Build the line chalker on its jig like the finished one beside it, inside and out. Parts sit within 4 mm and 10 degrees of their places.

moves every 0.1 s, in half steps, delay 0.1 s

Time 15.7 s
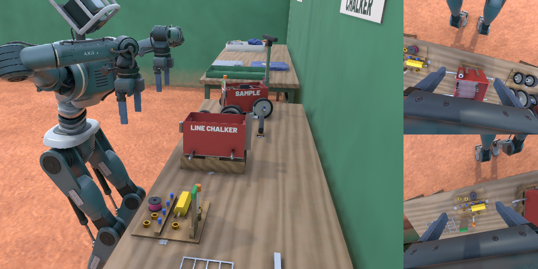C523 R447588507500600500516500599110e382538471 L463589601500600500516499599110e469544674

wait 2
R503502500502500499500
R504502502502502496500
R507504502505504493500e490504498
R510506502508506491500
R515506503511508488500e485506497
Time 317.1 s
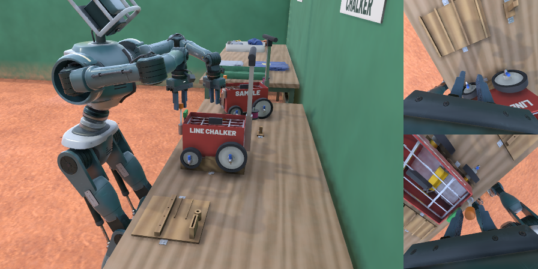C523 R479608589499600497436497423037e464551518 L518624661506600506572500430026e468557715

hold
hold
hold
hold
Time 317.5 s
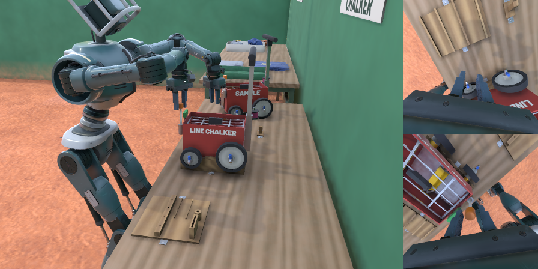C523 R479608589499600497436497423037e464551518 L518624661506600506572500430026e468557715

hold
hold
hold
hold
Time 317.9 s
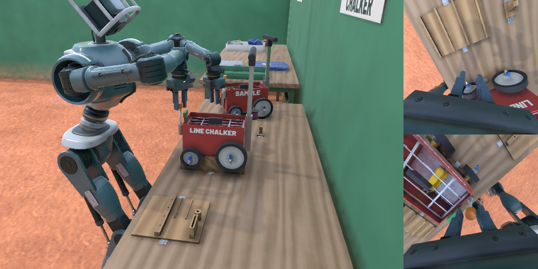C523 R479608589499600497436497423037e464551518 L518624661506600506572500430026e468557715

R500494500
R500486500
R501468502
R502454499
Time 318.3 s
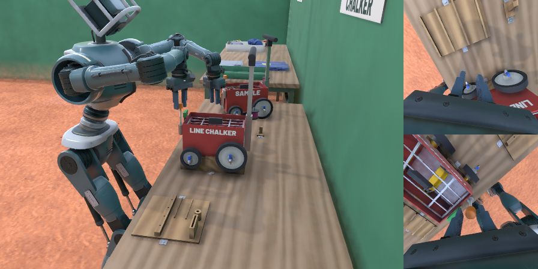C523 R479607589499600497436497423037e464551518 L518624661506600506572500430026e468557715

R500444487
R498444470499500498500
R496456443
R497472419499500498500
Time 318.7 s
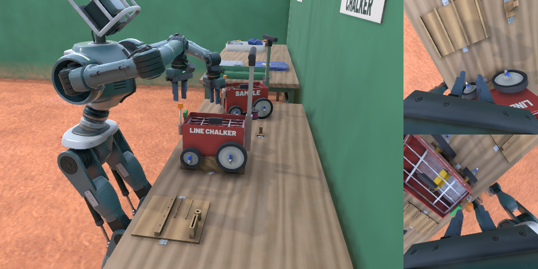C523 R480597586500600496436497423037e462546516 L518624661506600506572500430026e468557715

R497488400499500498500
R497494390 L500500500
R497498385499500498500
R496498383497500497500
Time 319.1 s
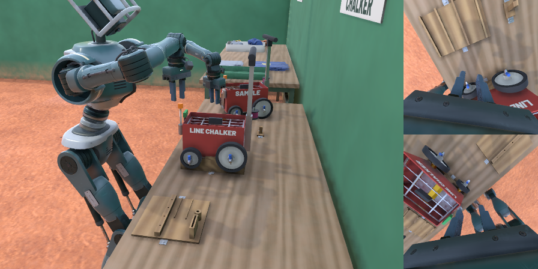C523 R479593567501600496436497423037e453546499 L518624661506600506572500430026e468558715

R495498386
R495500386496500498500
R497510390496500498500
R496524396497500497500
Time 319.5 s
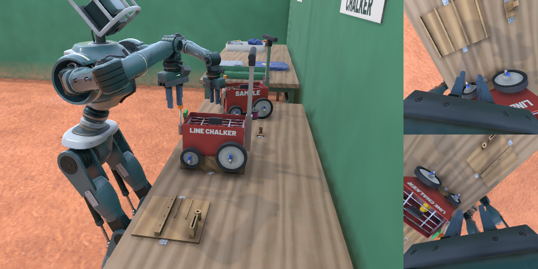C523 R478593540502600495436497423037e435551480 L518624661506600506572500430026e468558715

R497544400
R497558406497500497500e428532458
R498570410
R497572413496500498500
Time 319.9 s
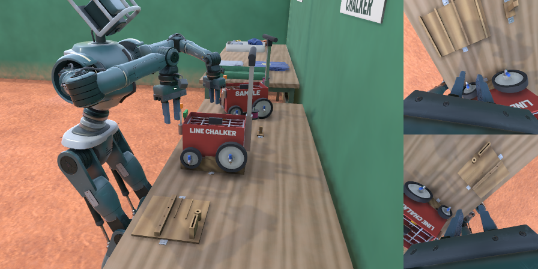C523 R477602520504600494436498423037e420558471 L518624661506600506572500430026e468558715

R496576412496500498500
R497574413
R497568422497500497500
R496560430
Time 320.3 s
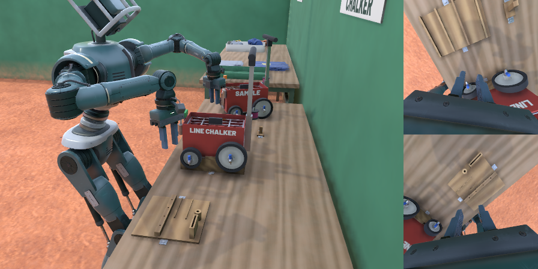C523 R476616505505600493437497423037e411563468 L518624661506600506572500430026e468558715

R499544449
R500530466
R500514484
R498504494499500498500
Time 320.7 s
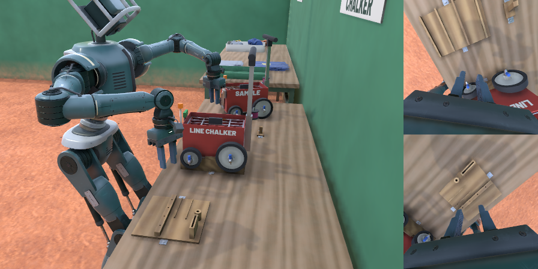C523 R475626494505600492437497423037e405567466 L518624661506600506572500430026e468558715

hold
hold
hold
hold
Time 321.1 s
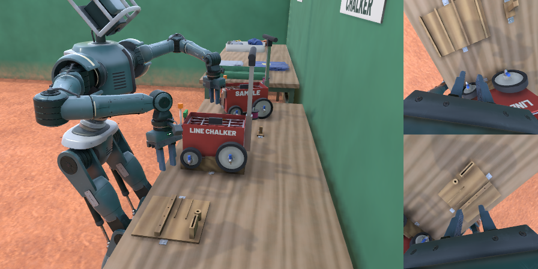C523 R475626493506599492437497423037e404567466 L518624661506600506572500430026e468558715

hold
hold
hold
hold
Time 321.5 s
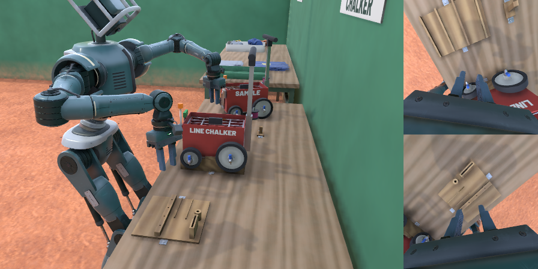C523 R475626493506599492437497423037e404567466 L518624661506600506572500430026e468558715

hold
hold
hold
hold
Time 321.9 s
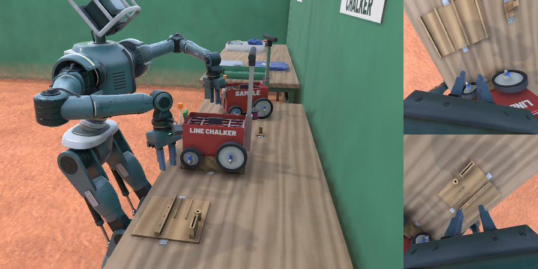C523 R475626493506599492437497423037e404567466 L518624661506600506572500430026e468558715

done
